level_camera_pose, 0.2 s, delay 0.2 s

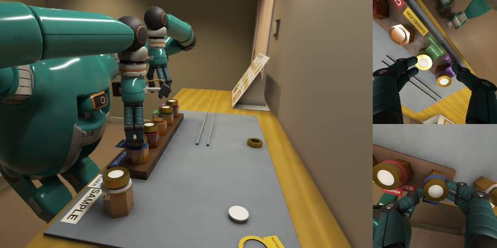R -120 228 509, 0 100 0, 15 0 -99, 39, tips 0 -28 145, 12 28 146, -12 28 146. L -98 178 788, 1 100 1, -57 0 82, 65, tips 0 42 145, 12 -40 146, -12 -40 146. Base. Camera 330, 1 36 93, 100 -2 0
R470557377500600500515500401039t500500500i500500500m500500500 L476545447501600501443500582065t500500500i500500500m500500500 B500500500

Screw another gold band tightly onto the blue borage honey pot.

R470557377500600500432500426024t500530488i500475492m500475492
